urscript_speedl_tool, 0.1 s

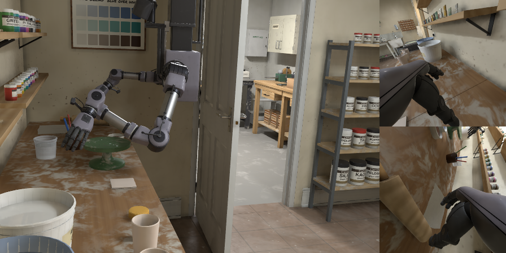R -628 455 2584, -65 75 10, -7 7 -100, 78, tips 15 0 124, 25 93 126, 5 94 125, -15 94 122, -37 89 109. L -468 429 1496, -44 89 -15, -16 9 98, 96, tips 15 12 123, 26 -105 124, 5 -106 125, -16 -106 122, -40 -102 103. Base. Camera 605, 1 22 98, 100 -4 0

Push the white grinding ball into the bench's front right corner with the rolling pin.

speedl(in_tool([-0.009, -0.002, -0.010, 0.00, 0.00, 0.00]), a=5) # right
rq_move(47) # right
set_thumb([0.000, 0.000, 0.000]) # right
set_index([0.000, 0.000, 0.000]) # right
set_middle([0.000, 0.000, 0.000]) # right
set_ring([0.000, 0.000, 0.000]) # right
set_little([0.000, 0.000, 0.000]) # right
speedl(in_tool([0.000, 0.000, 0.000, 0.00, 0.00, 0.00]), a=5) # left
rq_move(0) # left
set_thumb([0.000, 0.000, 0.000]) # left
set_index([0.000, 0.000, 0.000]) # left
set_middle([0.000, 0.000, 0.000]) # left
set_ring([0.000, 0.000, 0.000]) # left
set_little([0.000, 0.000, 0.000]) # left
set_base([0.000, 0.000, 0.00])
